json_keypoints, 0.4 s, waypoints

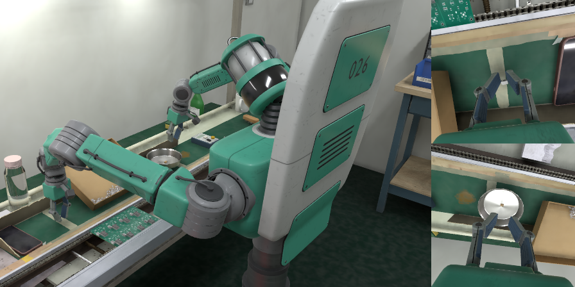R 653 -271 145, 21 1 -98, -2 100 0, 24. L 644 269 29, -5 0 -100, -14 99 0, 13. Base. Camera -516 961 908, 56 -72 -42, -77 -63 6
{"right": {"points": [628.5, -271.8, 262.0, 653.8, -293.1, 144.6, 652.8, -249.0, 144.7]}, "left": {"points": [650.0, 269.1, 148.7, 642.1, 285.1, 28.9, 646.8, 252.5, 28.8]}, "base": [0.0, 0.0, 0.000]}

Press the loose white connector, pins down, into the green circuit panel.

{"right": {"points": [627.9, -271.8, 262.4, 653.2, -293.1, 145.0, 652.2, -249.0, 145.1]}, "left": {"points": [614.2, 262.0, 156.2, 561.1, 274.1, 48.3, 563.5, 245.0, 47.8]}, "base": [0.1, 0.0, 0.000]}
